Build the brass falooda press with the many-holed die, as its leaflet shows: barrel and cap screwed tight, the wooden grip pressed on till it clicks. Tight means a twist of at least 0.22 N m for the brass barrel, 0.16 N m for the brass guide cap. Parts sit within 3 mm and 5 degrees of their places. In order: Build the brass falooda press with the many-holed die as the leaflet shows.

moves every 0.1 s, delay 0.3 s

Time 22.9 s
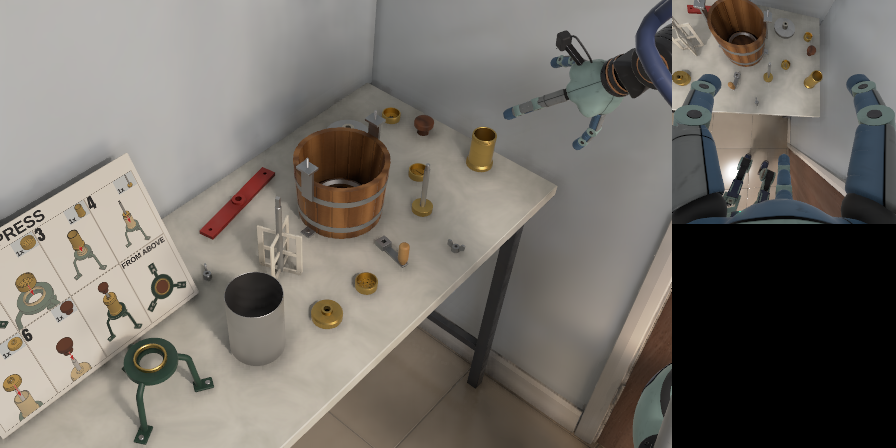C546 R588704518460575552588516545142t500418647i571541647m429541647e664625423

hold
B501501500
B505505500
B510511500
B515516500
B519521500
B523525501
B526529501
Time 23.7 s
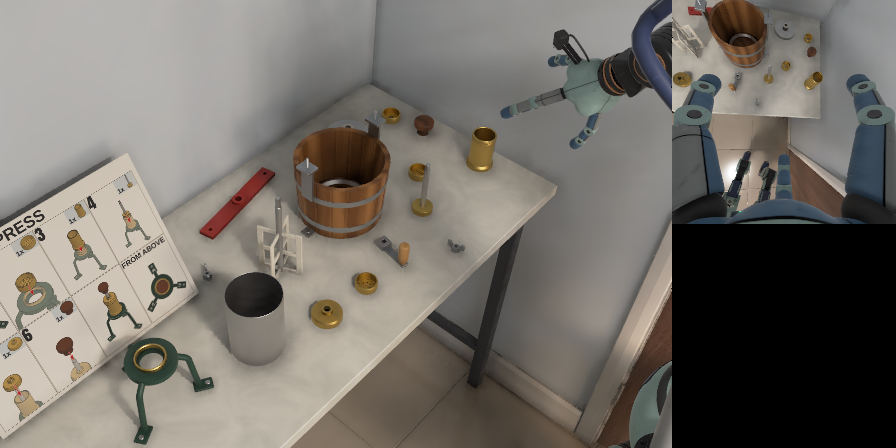C546 R585704519460575552588516545142t500418647i571541647m429541647e659625425

B528532500
B531534500
B532535501
B533536501
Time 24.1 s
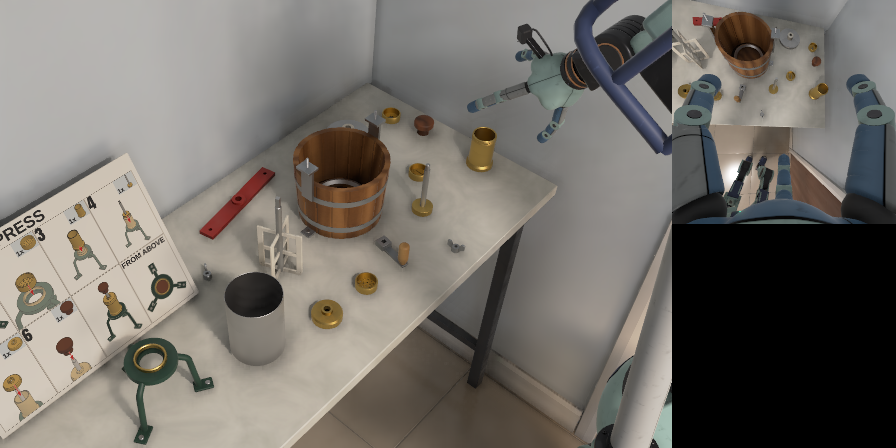C546 R569704524460575552588516545142t500418647i571541647m429541647e643625429

B532536500
B532535500
B531534501
B528531501
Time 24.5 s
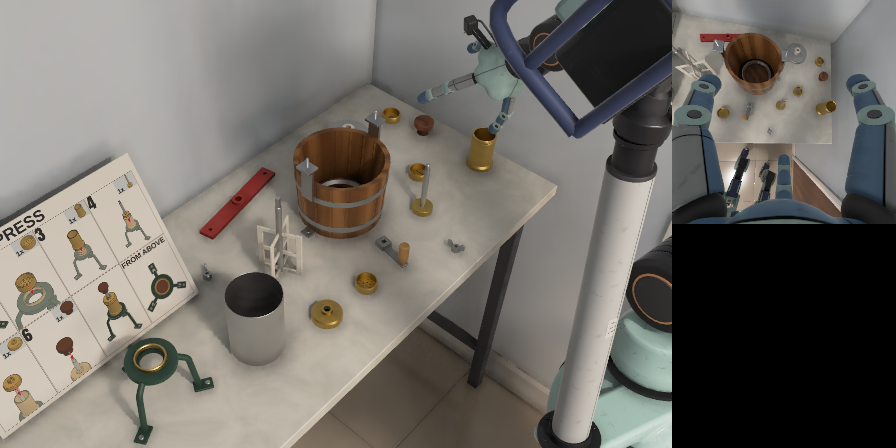C546 R549704530460575552588516545142t500418647i571541647m429541647e623625435

B525527500
B522524500
B518520500
B513515500
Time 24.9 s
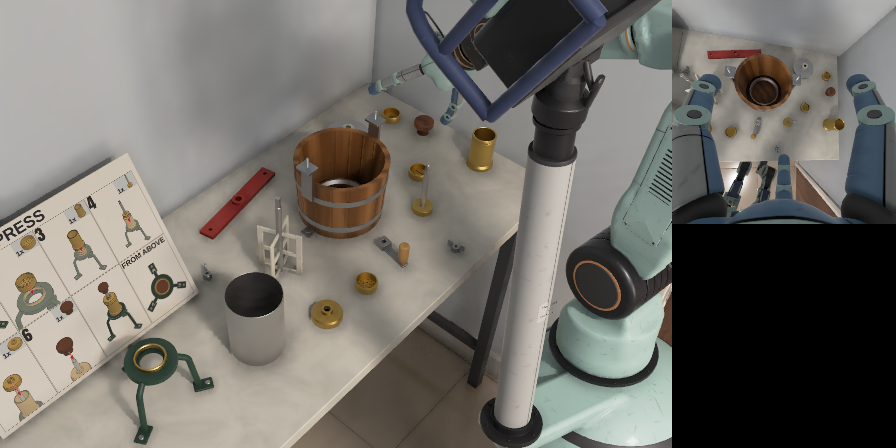C546 R530704535460576552588516545142t500418647i571541647m429541647e605625440

B509510500
hold
hold
hold
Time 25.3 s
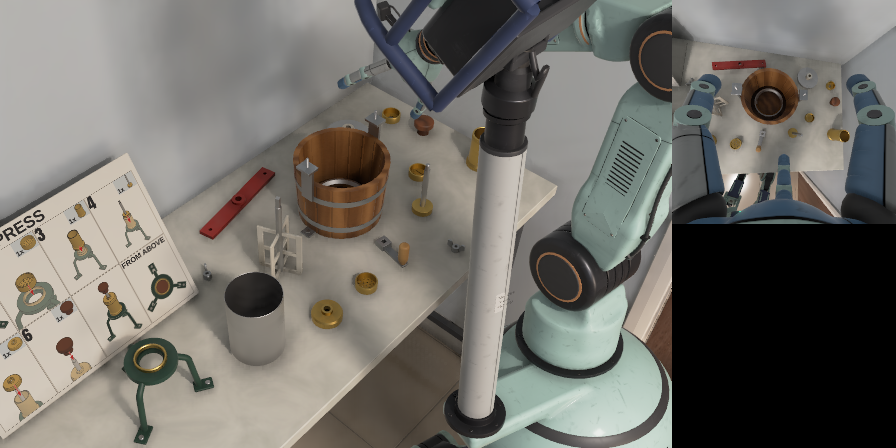C546 R519704538460576552588516545142t500418647i571541647m429541647e596625443

hold
hold
hold
hold
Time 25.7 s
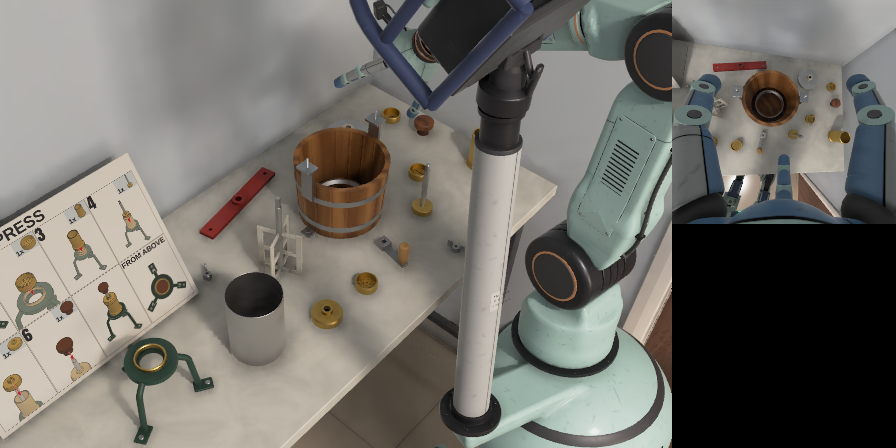C546 R520704538460575552588516545142t500418647i571541647m429541647e596625443

R501503498498498501500t500503500i497498500m503498500
R500508496496496503500t500512500i490494500m510494500
R499517491494493505500i490494500m510494500
R500525486492490506500t500510500i491495500m509495500
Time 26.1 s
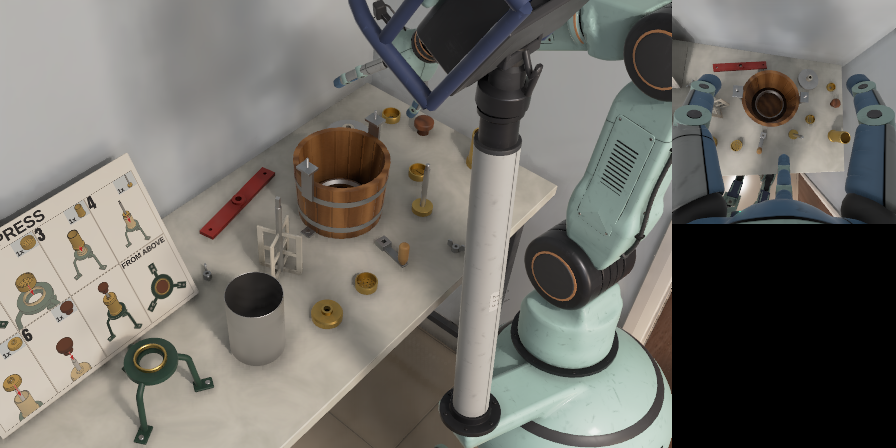C546 R519704538459576552588516545142t500418647i571541647m429541647e596625443

R500531483491487508500t500507499i491495499m509495499
R499532482490486510500t500506500i491495500m509495500
R498533481489485511500t500505500i491495500m509495500
R498535479488483512500t500506500i490494500m510494500
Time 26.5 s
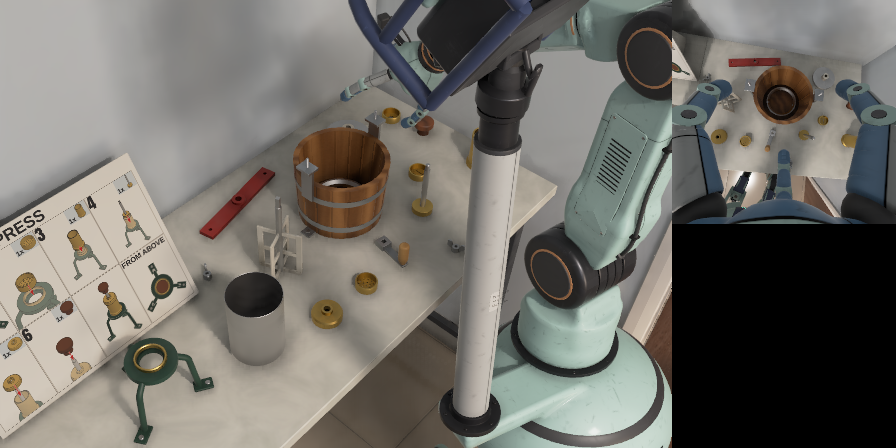C546 R519713533449577538580527553121t500431647i559534647m441534647e592625444

R497536479488483513500t500507500i490494500m510494500
R497536479489485512500t500508500i490494500m510494500
R497536478492486509500t500508500i490494500m510494500
R497536476496487506500t500508500i490494500m510494500
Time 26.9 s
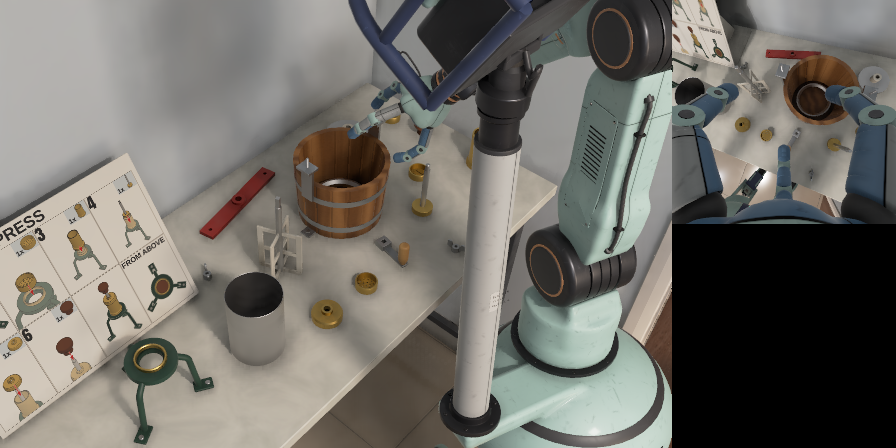C546 R518728523431571511560549563099t500438647i548528647m452528647e583626459

R496536476499489494500t500508500i489494500m511494500
R495536476503490478500t500508500i495498500m505498500
R494535476506489469500t500511500i495497500m505497500
R495534478508490467500t500512500
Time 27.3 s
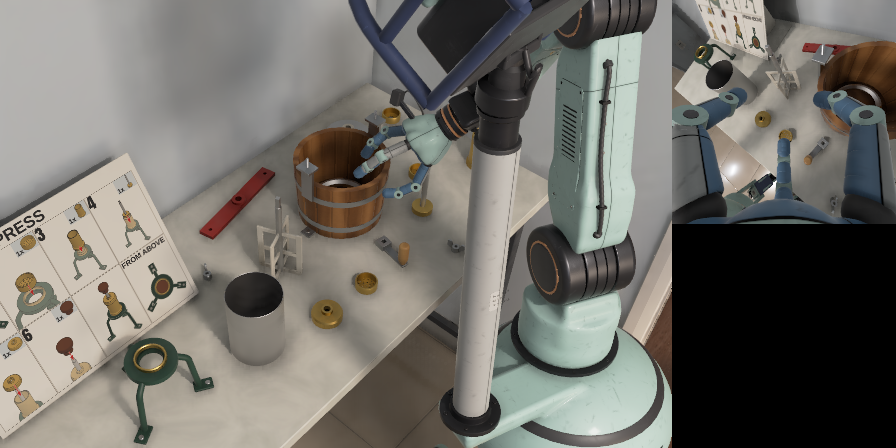C546 R517744513424564490542561568075t500448647i537521647m463521647e577630476

R495535481509490470500t500501500i496498499m504498499
R494536484509490474500t500508498i487492496m513492496
R496537487507490479500t500502500i499500500m501499500
R497536491507491484500t500510498i493496498m507496498
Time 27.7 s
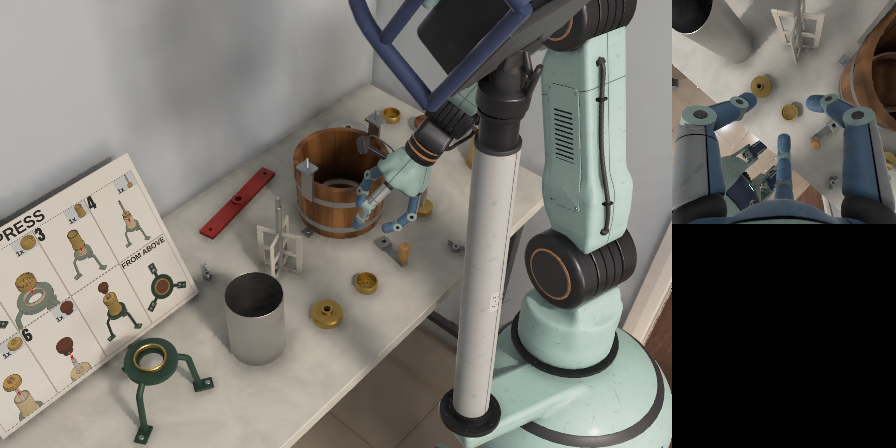C546 R516760502460591488551533580058t500461647i531518647m469518647e570631474

R500533497506491487500t500502501i506504502m494504502
R501527503505492490500m495503501
R503520506503495492500t500498501
R502513506502498495500
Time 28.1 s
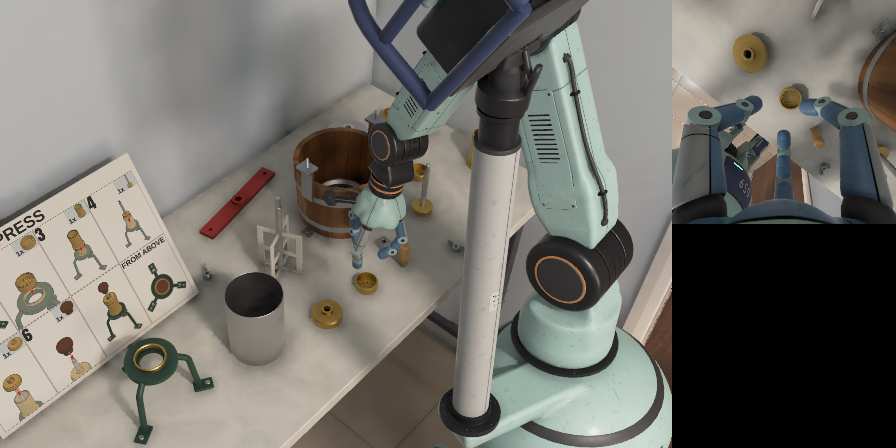C546 R515776497489599496544509589044t500466646i525514645m475514645e554638480

R502507504502499497500
R501504502
hold
hold
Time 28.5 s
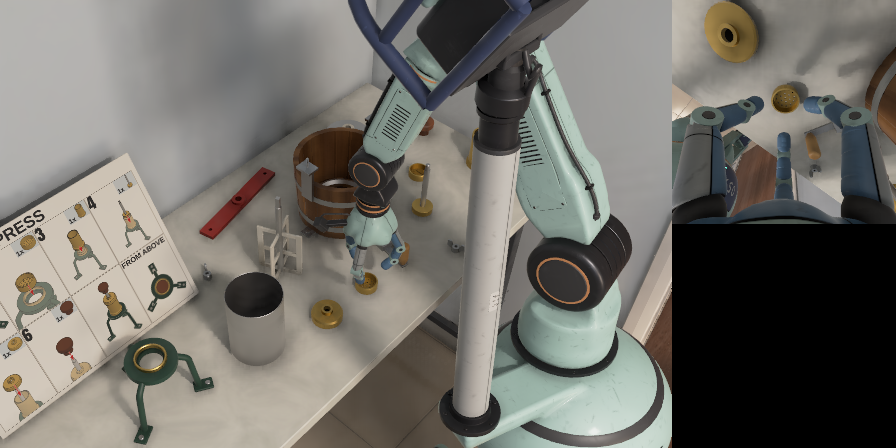C546 R516784500499600499539501592053t500465647i530517647m470517646e548643483

R501504499
R501509499
R500514500
R500517500
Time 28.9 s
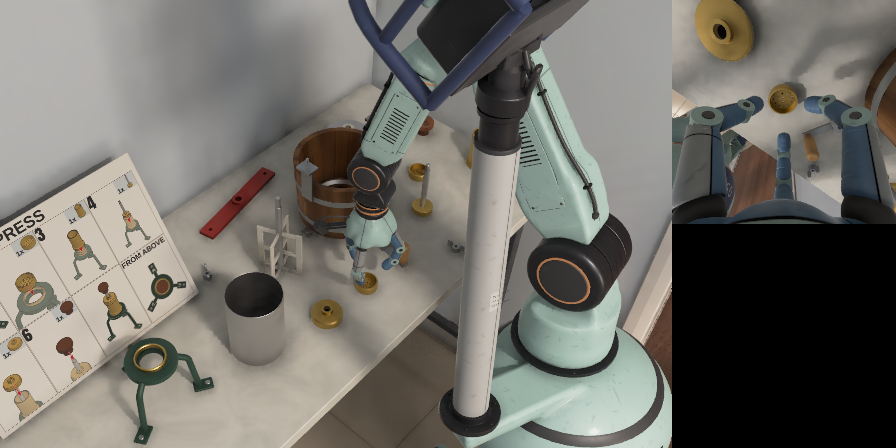C546 R516785500500600500538500592053t500465647i530517647m470517646e547643484

R500517500
R500513500
R500509500
R500506500
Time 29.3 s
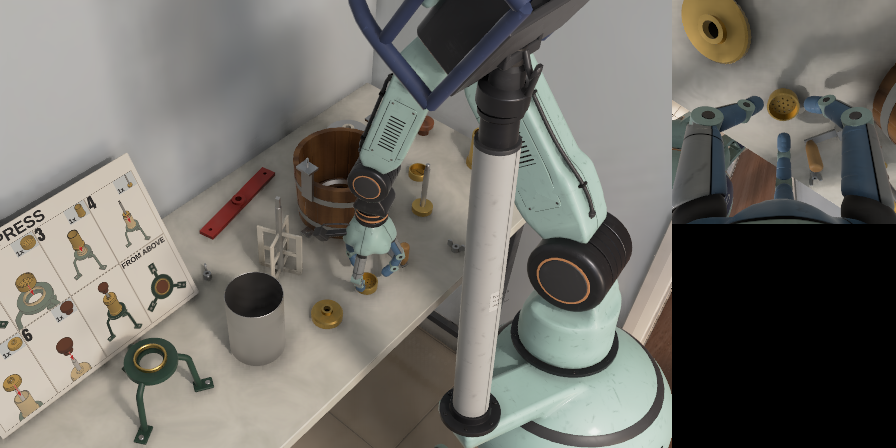C546 R516791500500600500539500592053t500465647i530517647m470517646e542648487

hold
hold
hold
Rt500512500i489494500m510494500
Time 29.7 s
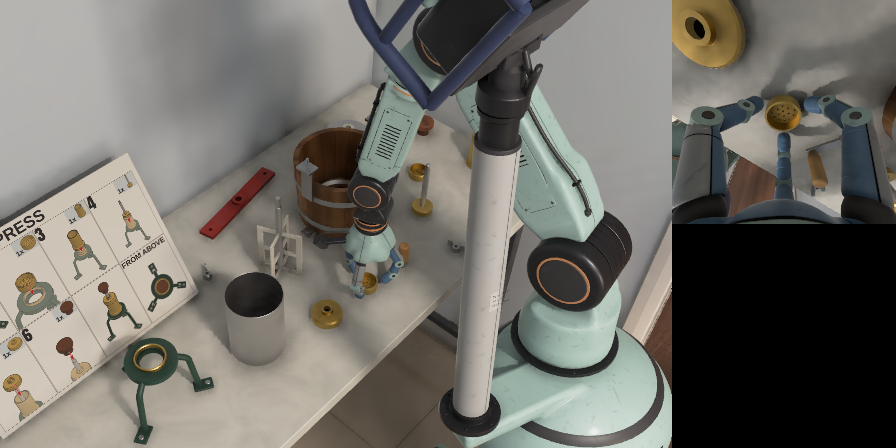C546 R516795500500600500539500592053t500465647i530517647m470517646e540650488

R500500500500501500500
Rt500511500i490494500m510494500
R500501500500501500500t500501498i497498497m503499498
Rt500505497i492494495m508496496
R500501500499501500500t500509495i487492492m512493493
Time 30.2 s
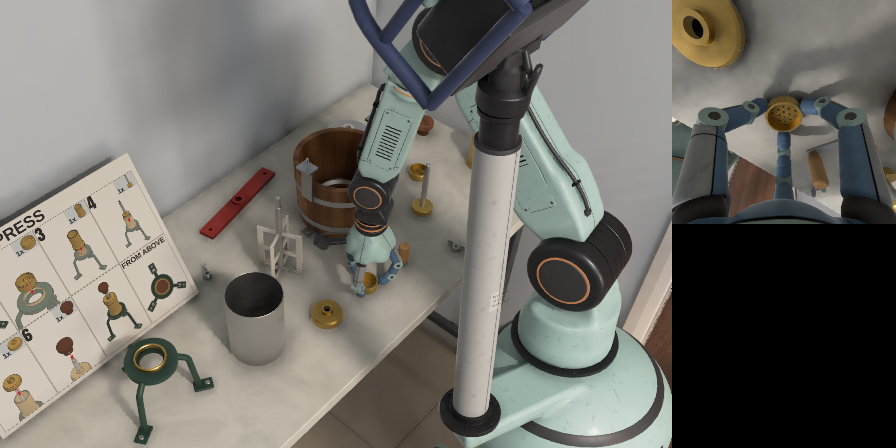C546 R516795500500600500539500592040t500473647i524515648m475514647e541650488

Rt500507497i490494496m509494496
R500500500500501500500t500508497i489494496m510494496
Rt500509497i488494496m511494496
R500499499500501500500i488493495
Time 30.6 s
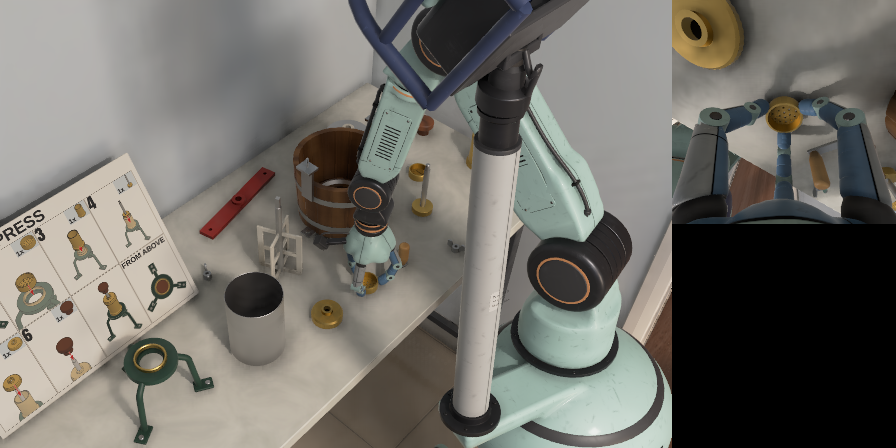C546 R516795500500600500540500591039t500473646i524514646m476514646e540650489

R500495499
R500490500
R500483500
R500480500
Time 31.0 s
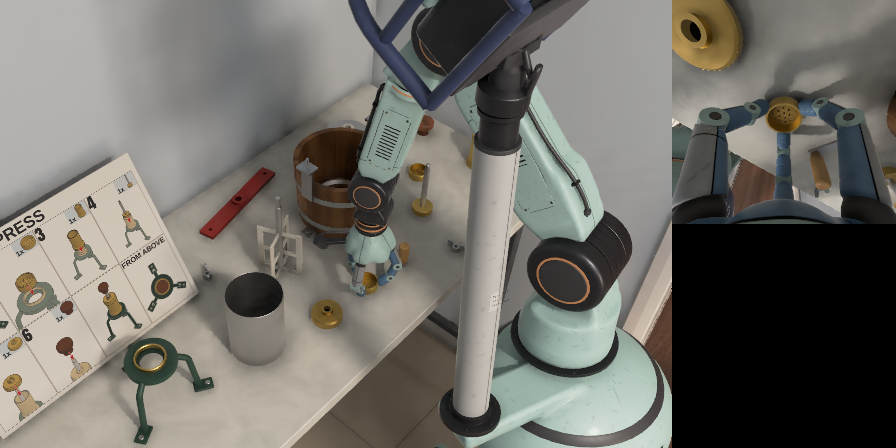C546 R516795500500600500542500591039t500472646i523514646m476513646e541649488

R500487500
hold
hold
R500500500
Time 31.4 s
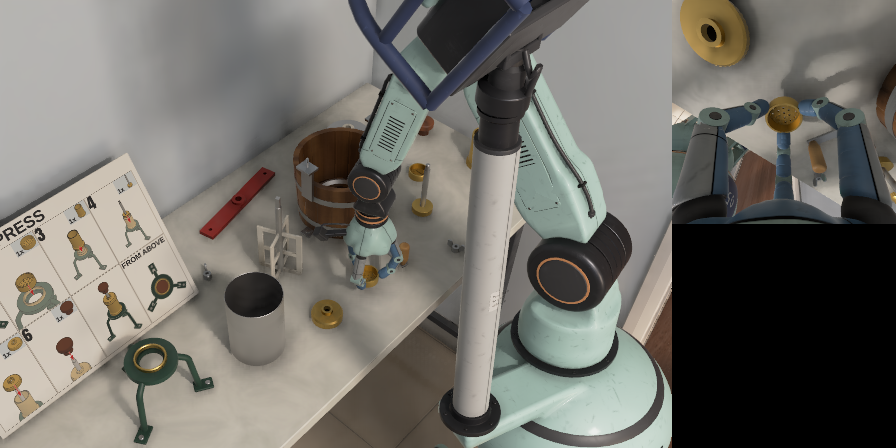C546 R516788500500600500542500591039t500472646i523514646m476513646e545645485

R500499499
R497496498500499500500
R492491495500497500500
R481481488500493500500
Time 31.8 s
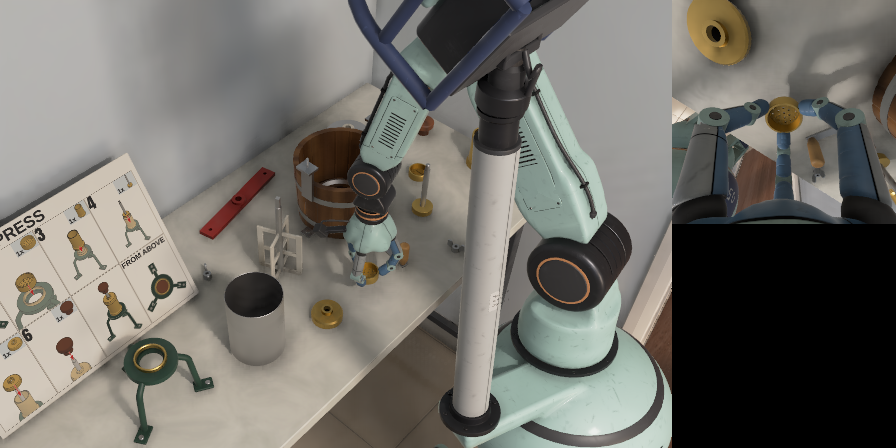C546 R516788500500600500542500591039t500472646i523514646m476513646e545645485

R472470481500488500500
R465461476500485500500
R462457474500484500500
R460458474500484500500
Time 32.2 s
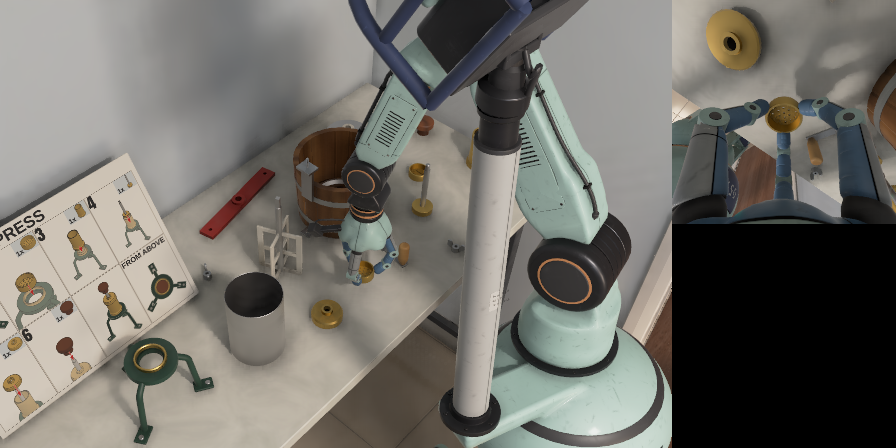C546 R510782496500600500535500594039t500472646i523514646m476513646e547641479

R457459472499484500500
R455466470499484500500
R452472468499484500500i489493495m511494495
R450481467499484500500
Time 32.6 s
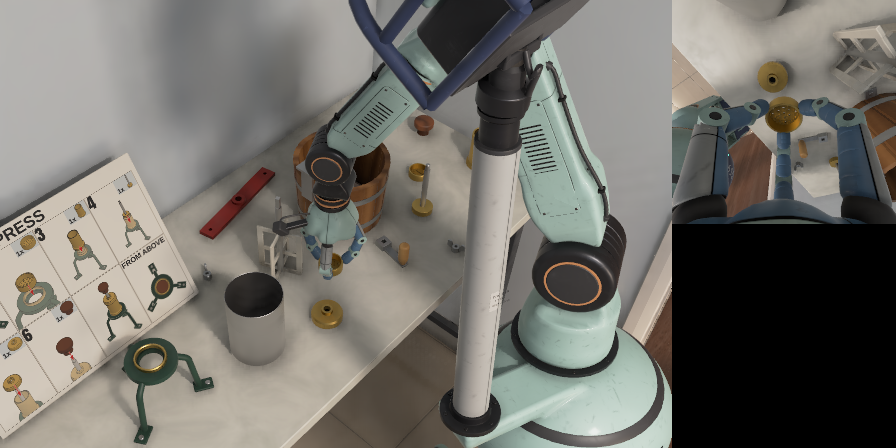C546 R494763484500600501511499599039t500472646i523514646m476513646e550636469

R448490466500484500500
R447498465500484500500
R446504464499483501500
R446509464499483501500
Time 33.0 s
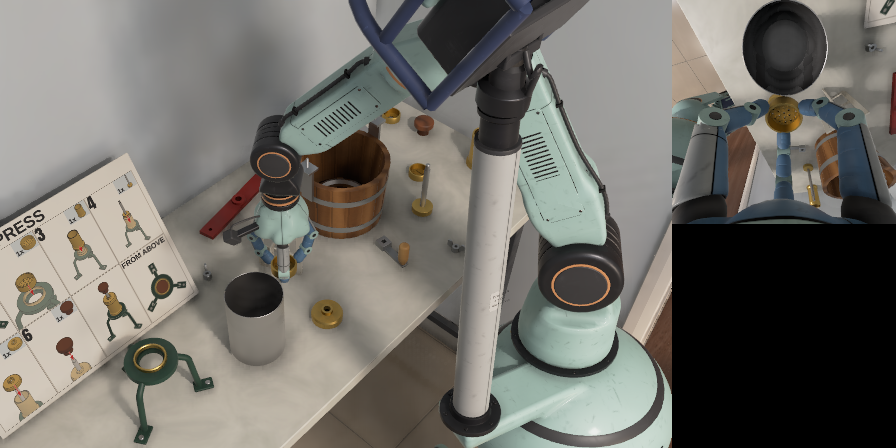C546 R473752470501600500487500599038t500472646i523513646m476513646e541640463

R447511465500484501500
R450512468500484501500
R454512470499484501500
R460512474499486501500
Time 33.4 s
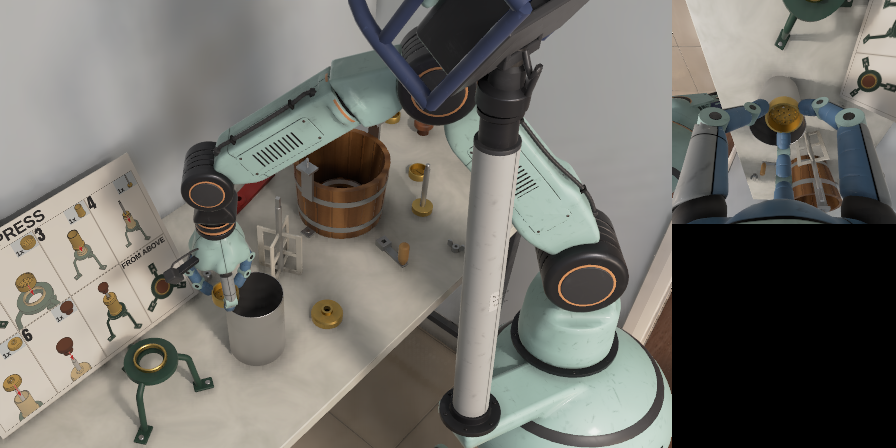C546 R450754453501600500462500593038t500472646i524513646m476513646e524652456

R467510480500489501500
R477508486500493501500
R484507491
R492505495500499501500
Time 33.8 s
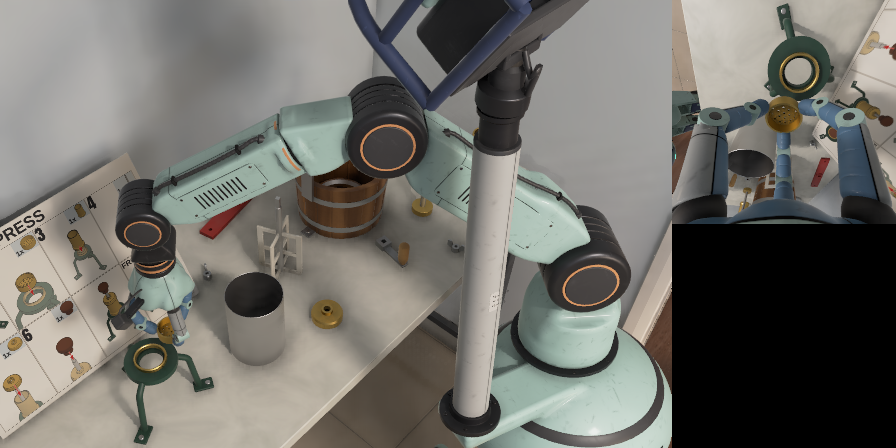C546 R432759441501600500443501582038t500472646i524513646m476513646e511667449

R497503498
hold
hold
hold
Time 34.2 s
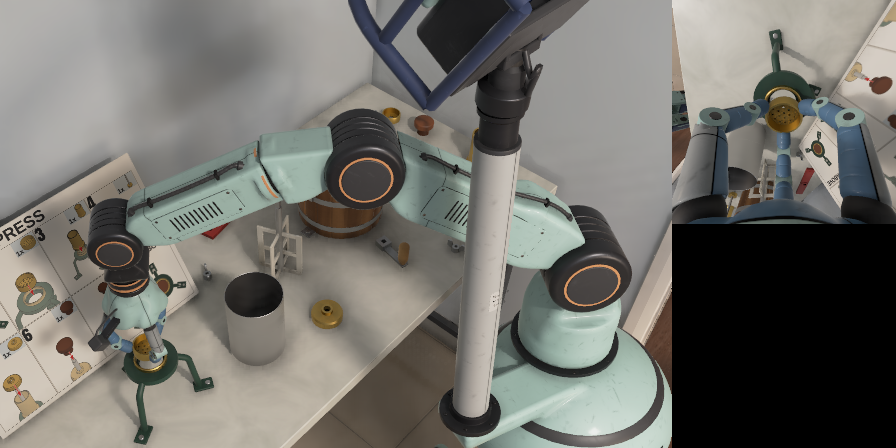C546 R426762437501600500439500579038t500472646i524513646m476513645e507672447

R501502500
R502503500
R501505500t500509496i490493496m510493496
R500506500
R500508500
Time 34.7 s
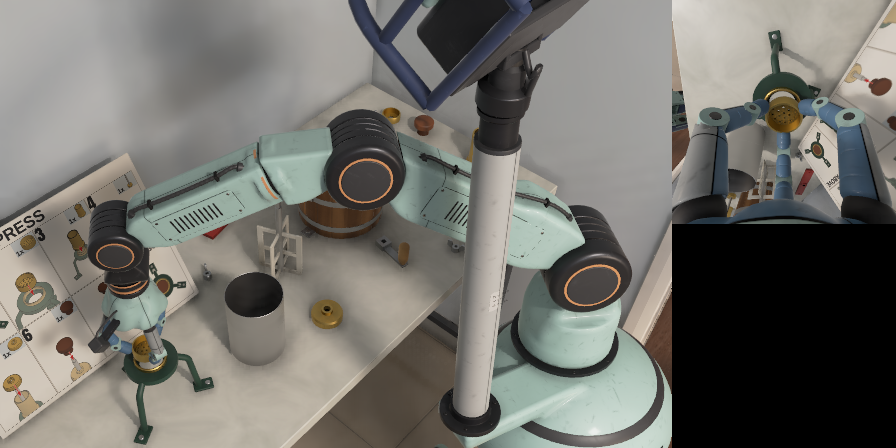C546 R426763437500600500439500579038t500472646i524513646m476513645e508672447

R501508500
R501507500
R500504500
hold
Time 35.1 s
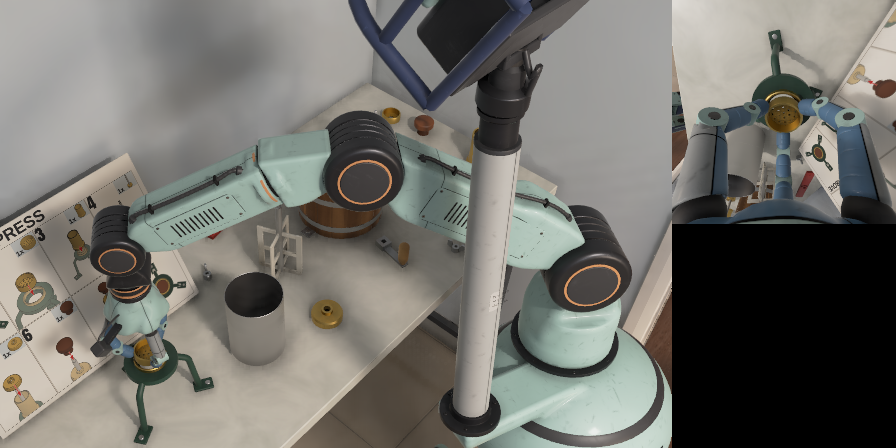C546 R426766437500600500439500579039t500472646i524513646m476513646e507673447

hold
R500501500t500505498i495496498m505497498
R500501500500501500500t500501500i499500500m501500500
Rt500498500i502501500m498501500
Rt500496500i504502500m496502500
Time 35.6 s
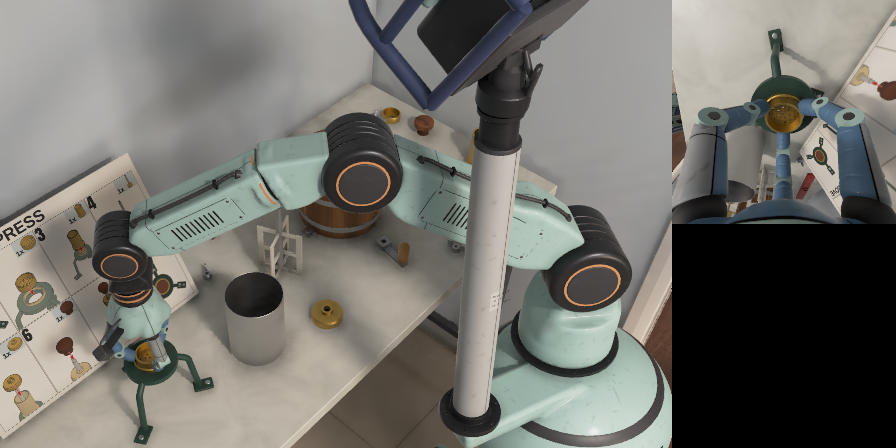C546 R426767437500600500439500579039t500472646i524513646m476513646e507674447

R500496500t500494500i506503500m495503500
R500492500t500494500i506503500m495503500
R500488500t500497501m497503501
R500487500
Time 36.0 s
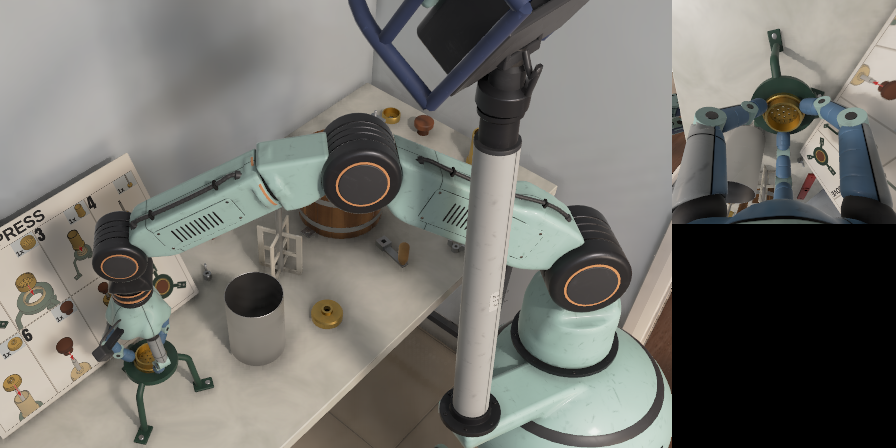C546 R426767437500600500440500580047t500468646i527515646m473515646e507673447

R500492500i500501500
hold
hold
R503498503497500501500t500495500i504502500m496502500
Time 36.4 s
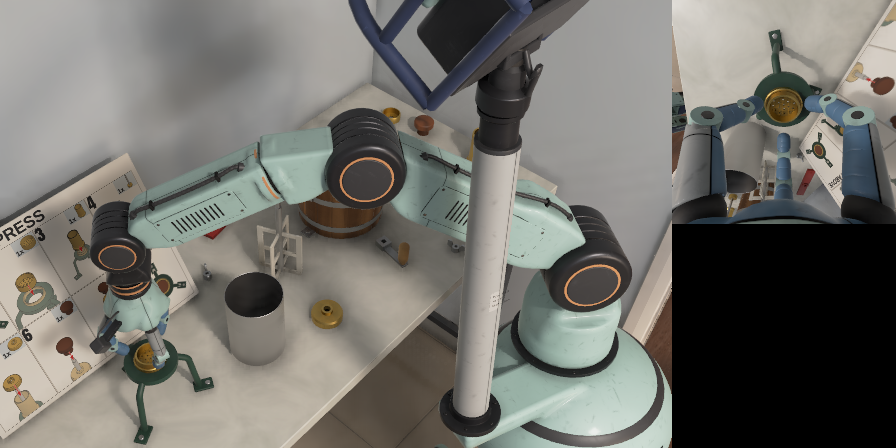C546 R426762437500600500440500580055t500465647i531517646m469518647e508672447

R509494509493499504500
R521487520488496507500
R533482531483493510500m498501500
R543480538480492513500
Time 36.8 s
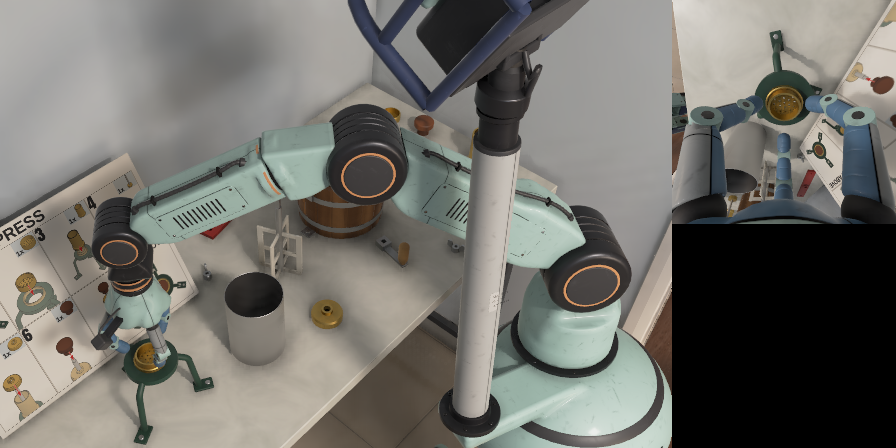C546 R428761438498600496439502579060t500462647i533519646m467519647e510668449

R548482542479492516500
R551485543480492519500
R551488542481492522500
R552491542484494524500
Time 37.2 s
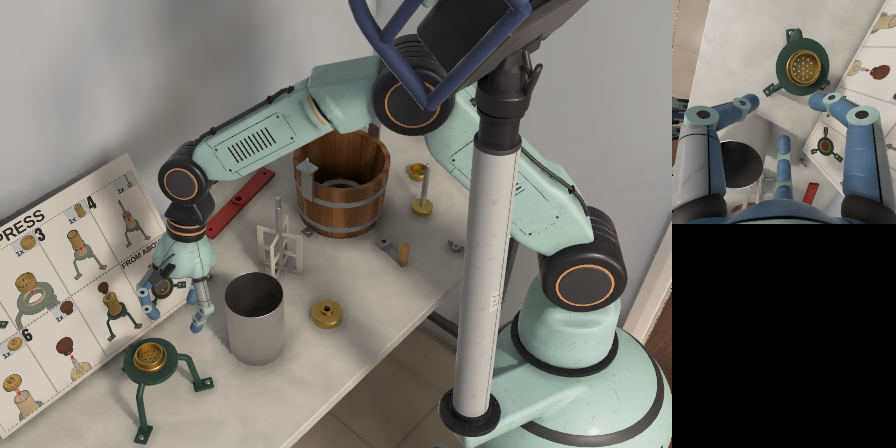C546 R444753453481593467429510570064t500460647i535520646m465520647e529649466

R551494542488495524500
R551496541494496524500
R552498541500498523500
R552500540507499519500
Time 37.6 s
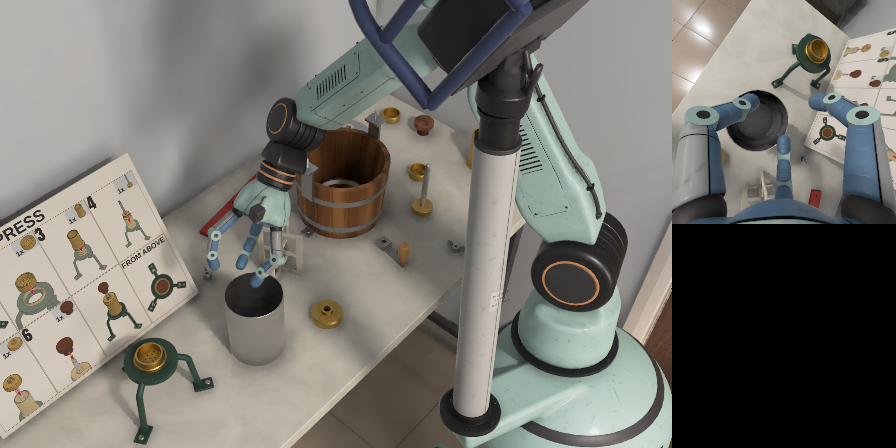C546 R465748471457571445421500562064t500460647i535520646m465520647e547641479

R551501540512499515500
R551502540516499513500
R550504540518500511500
R551506540519501509500
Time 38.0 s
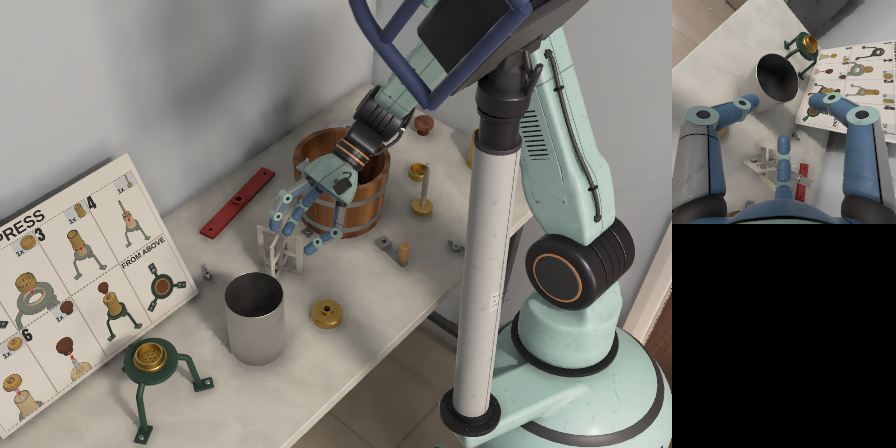C546 R487748490437559449425472559064t500460647i535520646m465520647e560639486

R550507540520501508500
R549508541522501508500
R548509542523502506500
R548510543523502504500
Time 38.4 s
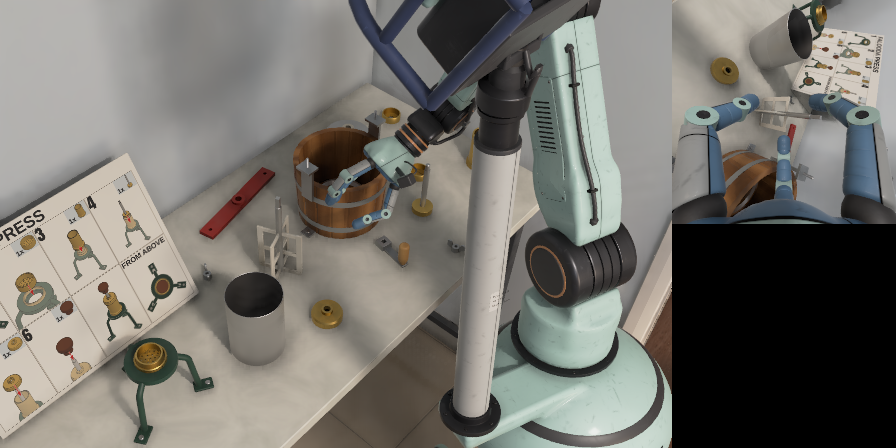C546 R509750508427559467433445549064t500460647i535520646m465520647e571637489

R547510543523502502500
R546510544523501497500
R545510545522500491500
R543511544519499483500
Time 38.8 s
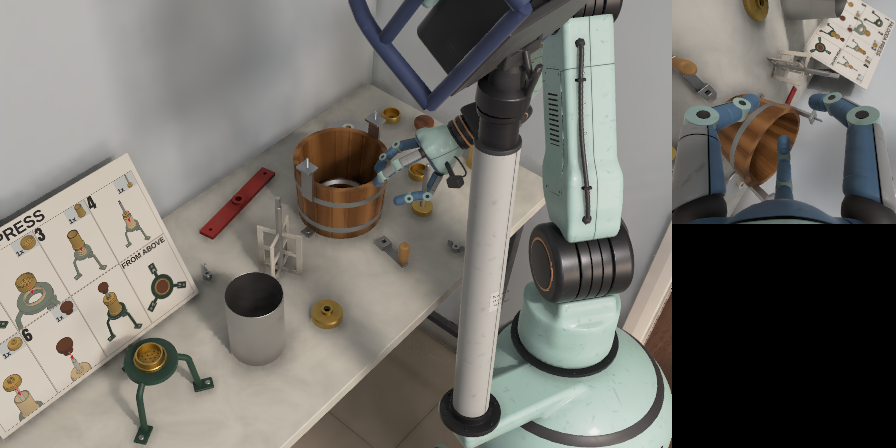C546 R529753528421560490440426529064t500460647i535520646m465520647e580638495

R543512546516498477500
R542511548512496473500
R540511549508494471500
R539512551504493469500
